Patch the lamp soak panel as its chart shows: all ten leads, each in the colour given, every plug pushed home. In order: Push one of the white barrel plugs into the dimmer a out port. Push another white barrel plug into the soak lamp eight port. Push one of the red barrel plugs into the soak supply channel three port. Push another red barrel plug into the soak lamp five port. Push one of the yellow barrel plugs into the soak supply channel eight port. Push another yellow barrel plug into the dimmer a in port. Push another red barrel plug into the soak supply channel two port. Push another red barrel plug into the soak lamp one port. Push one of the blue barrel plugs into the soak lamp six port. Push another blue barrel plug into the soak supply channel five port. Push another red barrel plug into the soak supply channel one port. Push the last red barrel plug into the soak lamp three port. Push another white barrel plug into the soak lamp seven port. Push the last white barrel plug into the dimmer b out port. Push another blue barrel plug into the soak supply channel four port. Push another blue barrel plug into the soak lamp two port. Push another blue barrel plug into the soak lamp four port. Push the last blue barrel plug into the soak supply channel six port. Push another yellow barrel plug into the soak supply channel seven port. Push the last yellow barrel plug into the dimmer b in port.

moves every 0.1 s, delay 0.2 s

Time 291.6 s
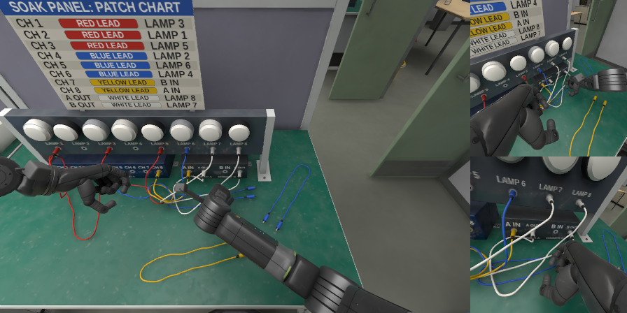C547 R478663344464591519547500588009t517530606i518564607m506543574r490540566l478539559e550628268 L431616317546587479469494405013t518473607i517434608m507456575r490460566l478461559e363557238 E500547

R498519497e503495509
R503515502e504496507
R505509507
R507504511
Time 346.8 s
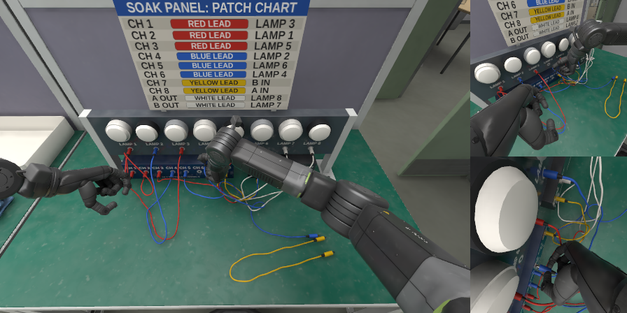C547 R474638366426550544556583500001t518535606i519556608m506546562r490544555l478543550e559598301 L432616316546586479469494405013t517473606i517433608m506456574r490460566l478461560e363559237 E500547

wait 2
R502498506499500500500
R503498513498501500500
R502498517
R501498516
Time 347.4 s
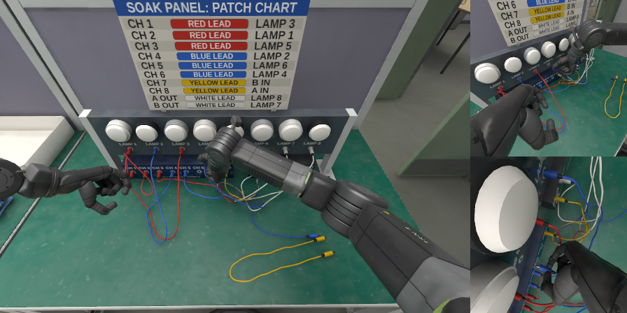C547 R474638366426551544556583500000t518535606i519556608m506545563r490544555l477542551e558598301 L432616316546586479469494405013t517473606i517433608m506456574r490460566l478461560e363559237 E500547

R500498512
R501498508
R502498505
R502497504
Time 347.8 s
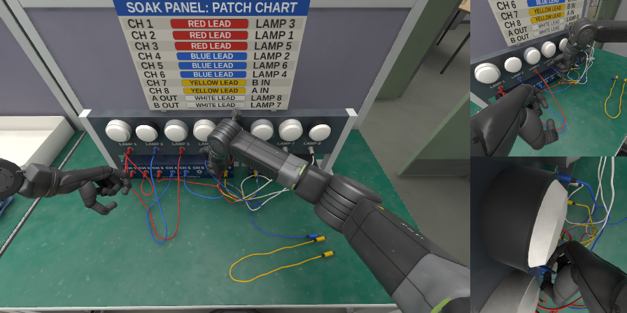C547 R474638373426551544556583498000t518535606i519556608m506545563r490544555l477542551e555596303 L432616316546586479469494405013t517473606i517433608m506456574r490460566l478461560e363559237 E500547

R501497504
R501497504
Rt502512494i501489493l501500500
Rt503514493i502487492
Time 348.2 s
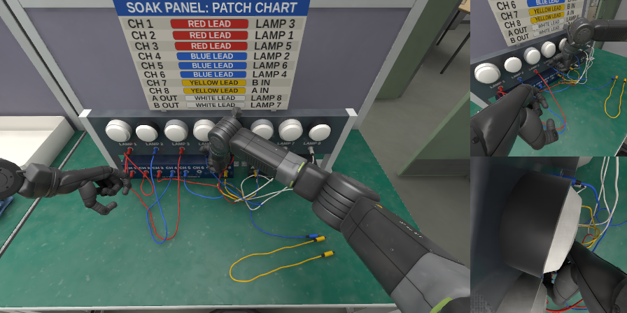C547 R474638375426551544557582498000t518535606i519556608m506545563r490544555l477542551e554595303 L432616316546586479469494405013t517473606i517433608m506456574r490460566l478461560e363559237 E500547

Rt503516492i503485491
Rt503517490i504484489
Rt503520488i504481487
R502498502
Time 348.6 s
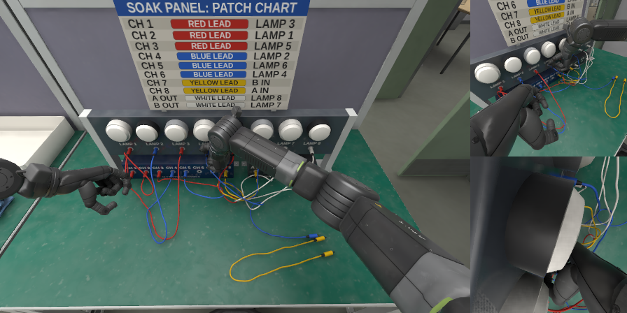C547 R474638375426551544556582498000t518536606i519557608m506545563r490544555l478542551e553595304 L432616316546586479469494405013t517473606i517433608m506456574r490460566l478461560e363559238 E500547

R502498503501500500500t504520488
R502498505
R502498506
R502498508
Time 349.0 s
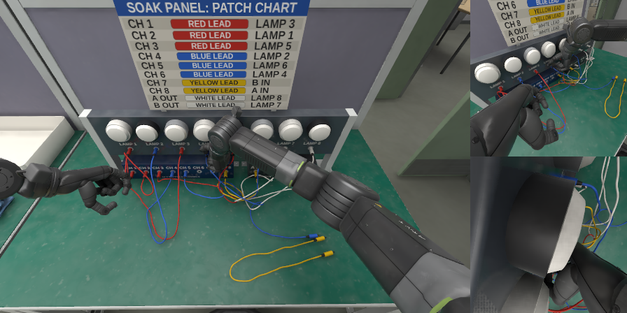C547 R474638376426551544556583498000t517536606i519557608m506545563r490544555l478542551e553595304 L432616316546586479469494405013t517473606i517433608m506456574r490460566l478461560e363559237 E500547

R502497509
R503497510
R503497511
hold
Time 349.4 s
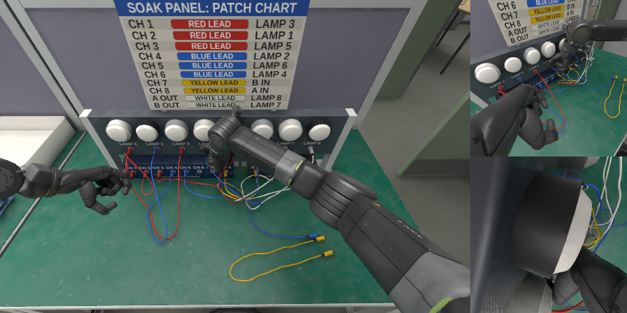C547 R474638377426551544557582499000t517536606i519557608m506545563r490544555l478542551e552594304 L432616317546586480469494405013t517473606i517433608m506456574r490460566l478461560e363559238 E500547

Rt503519488
hold
hold
R501498502t502510495i502489494
R501499498t501500500i500499500
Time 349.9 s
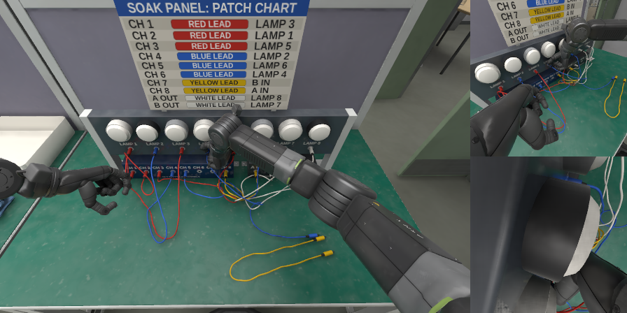C547 R474638378426551544557582499000t516536606i518557608m506545563r490544555l478542551e552594305 L432616317546586480469494405013t517473606i517433608m506456574r490460566l478461560e363559238 E500547

R500499498t500499500i500501500
R501499497t500498500i500501500
R506495490t500498500i500502500
R513491481500499499500t500497501i500502499e522502499
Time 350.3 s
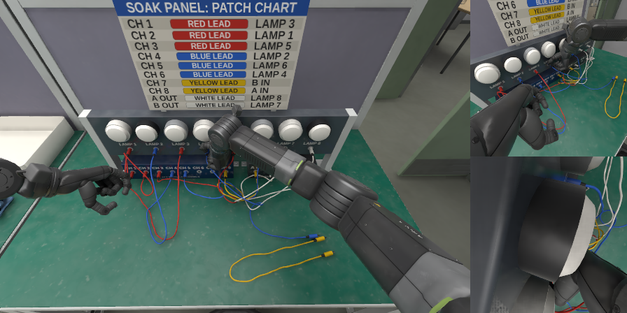C547 R474637377426551544556583499002t516535606i518559609m506545563r490544555l478542551e552594303 L432616316546586479469494405013t517473606i517433608m506456574r490460566l478461560e363559237 E500547

R521485472500497497500t500493501i499508499m500499504r500498504l500499503
R529481467501494494500t501495501m500499506r500499503
R537483466501487491500t501497500i499505500m500500506r500498506l501498506
R543485469502481489500t501499499i500501500m500500506r500499504
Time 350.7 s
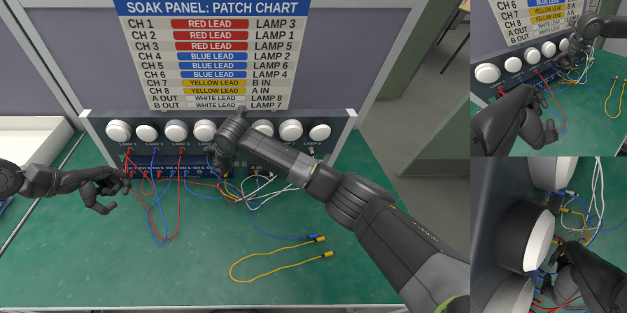C547 R480633369427553543559581501010t516529607i518564608m506544565r490542558l478541552e561595303 L432616316546586479469494405013t517473606i517433608m506456574r490460566l478461560e363559237 E500547

R544489474502477488500m500500505r500500504l500500503e547486495
R543491476503475489500m500500504r500500502l500500502
R542491477504474489500r500500502
R542491477505474490500r500500502
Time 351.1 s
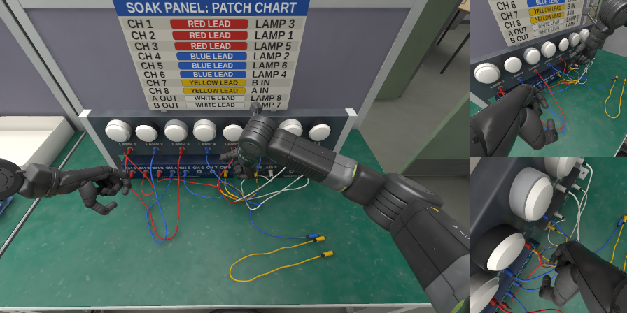C547 R496628357427563525568571520013t517527606i517567608m506544572r490542563l478540557e579593301 L432616316546586479469494405013t517473606i517433608m506456574r490460566l478461560e363559237 E500547

R542491478507475490500r500500502l501500501
R541492478507475491500r500499501 L503500499
R541492478508475492500r500499501e542482477 L512504499501498501500
R541492479508475493500e542481473 L524508498501496501500
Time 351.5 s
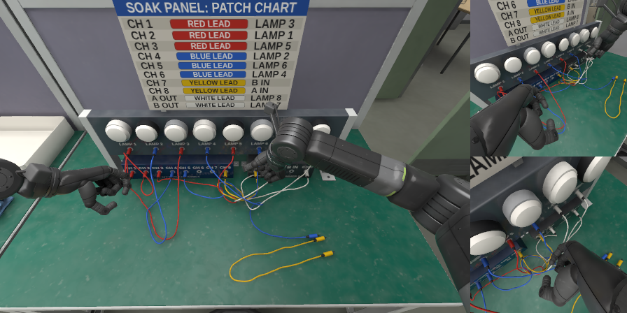C547 R513626347431572505565558550013t517527606i517567608m506544574r490541565l479539559e596587295 L432616316546586479469494405013t517473606i517433608m506456574r490460566l478461560e362559237 E500547

R541492479509476494500e541482468 L538514497501494501500
R541491479510476495500e540482463 L548519497501493502500
R541492478511475496500 L556521498502492503500
R541492479511475496500 L559522498503491503500
